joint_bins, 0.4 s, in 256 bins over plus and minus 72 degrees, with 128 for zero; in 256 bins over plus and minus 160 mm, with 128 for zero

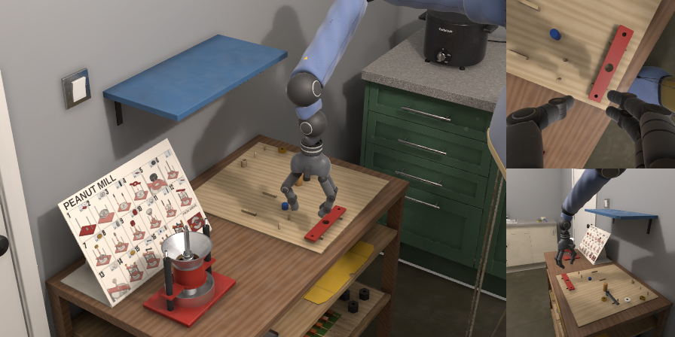R joints 81 55 -112 116 -65 -19 -18, 580 -333 915, 1 -1 -100, -97 24 -1, 55, tips 0 -40 176, 15 38 178, -15 38 178. Torso joints 923. Base. Camera 714 1522 2129, 1 -86 -51, -100 0 -1

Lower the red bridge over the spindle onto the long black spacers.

122 137 125 130 136 123 146 92 128 128 128 128 128 128 128 128 128 128 128 128 128
